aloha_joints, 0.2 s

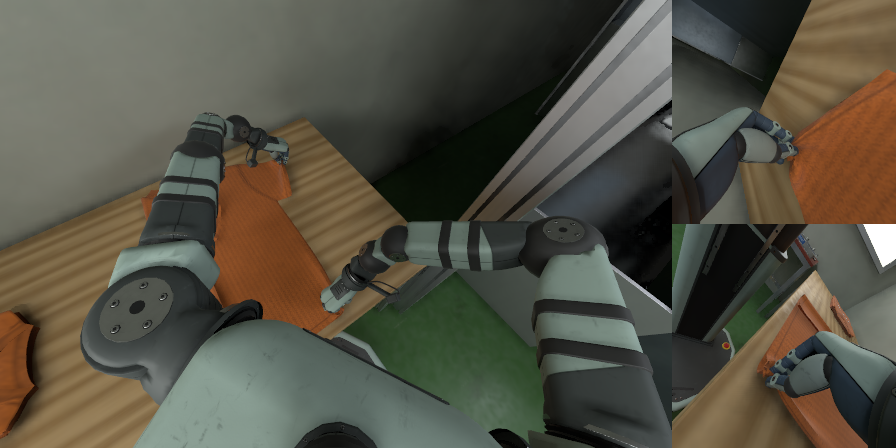R joints 88 0 60 102 33 -21 -134, 232 86 24, -5 3 -100, -84 53 6, 0, tips 12 25 105, 17 36 103, 4 39 106, -10 38 103. L joints 82 36 -16 22 -58 -22 -31, 592 460 38, 7 11 -99, -76 65 1, 0, tips 12 -36 105, 18 -46 106, 2 -42 106, -11 -38 102. Torso joints 760. Base. Head 25 60. Camera 115 31 676, 45 21 -87, 42 -91 0
[1.432, 0.634, -0.277, 0.378, -1.008, -0.377, -0.545, 0.00, 0.012, -0.036, 0.105, 0.018, -0.046, 0.106, 0.002, -0.042, 0.106, -0.011, -0.038, 0.102, 1.533, 0.002, 1.055, 1.786, 0.580, -0.366, -2.332, 0.00, 0.012, 0.025, 0.105, 0.017, 0.036, 0.103, 0.004, 0.039, 0.106, -0.010, 0.038, 0.103, 0.760, 0.000, 0.000, 0.000, 0.435, 1.047]

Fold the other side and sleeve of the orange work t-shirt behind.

[1.580, 0.597, -0.481, 0.566, -1.072, -0.260, -0.544, 0.00, 0.015, -0.059, 0.095, 0.016, -0.031, 0.100, 0.004, -0.033, 0.102, -0.011, -0.039, 0.102, 1.550, 0.002, 1.073, 1.810, 0.585, -0.363, -2.306, 0.00, 0.019, 0.068, 0.081, 0.014, 0.016, 0.090, 0.005, 0.026, 0.098, -0.010, 0.038, 0.103, 0.761, 0.000, 0.000, 0.000, 0.434, 1.047]
